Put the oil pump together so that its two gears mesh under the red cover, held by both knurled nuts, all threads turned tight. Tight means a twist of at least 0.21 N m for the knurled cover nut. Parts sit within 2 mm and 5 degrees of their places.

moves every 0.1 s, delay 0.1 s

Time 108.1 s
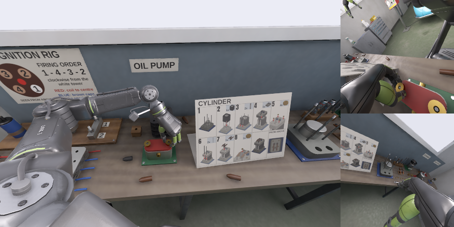C542 R646551249500600500546500589096t515488623i521606624m504606625r487607622l472604602e625554174 L500619336500600500419500559018t522473624i524439625m506443624r491460559l479461553e414571324 E528542

L499499497500512499500t489474491i498512496m500505498
L499499499500499500500l500499499
Lt488475491r500499499
Lt488475491l500499499
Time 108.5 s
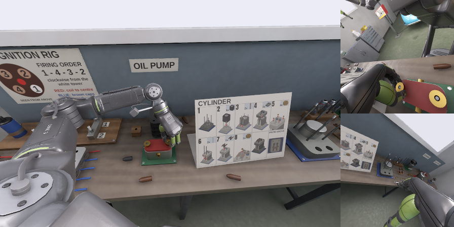C542 R646551249500600500546500589096t515488623i521606624m504606625r487607622l472604602e625554174 L500619335500600500427500569018t522473624i524438625m506442624r490459557l479460552e417572325 E528542

hold
Lt489475491r500498499
Lt491478493i498511496r500499500
Lt495491498i499505499m500502499
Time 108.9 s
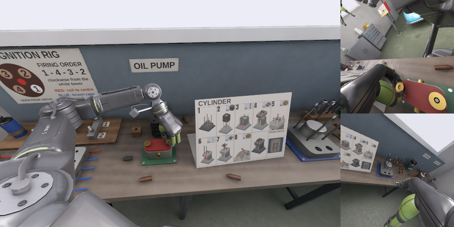C542 R646551249500600500546500589096t515488623i521606624m504606625r487607622l472604602e625554174 L500619336500600500426500567019t520473625i523437625m506442624r490457556l478459551e417572325 E528542

L500498498t500501500i500499500m500499500r500501500
Lt500502500i500497500m500497500r500501500
L499497499t500504499i500495500m500495500
L498489499500499500500t497506499i500491500m500487500r500500503l500501503
L498481500500497500500t495503500i500496500m501491501r500501504
